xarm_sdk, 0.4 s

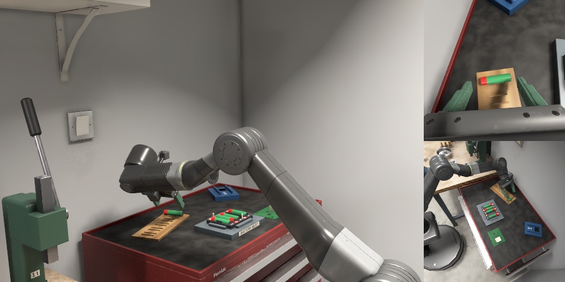R 788 -125 58, 16 -62 -77, -97 -24 0, 80. Base. Camera -187 872 492, 61 -77 -17, -79 -62 -3
arm.set_servo_cartesian([787.6, -124.7, 57.9, -179.8, -40.0, -76.1])
arm.set_gripper_position(618)
base.move(0.0, 0.0, 0.0)

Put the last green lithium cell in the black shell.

arm.set_servo_cartesian([787.8, -137.6, 33.1, -180.0, -40.0, -72.6])
base.move(0.1, 0.0, 0.0)
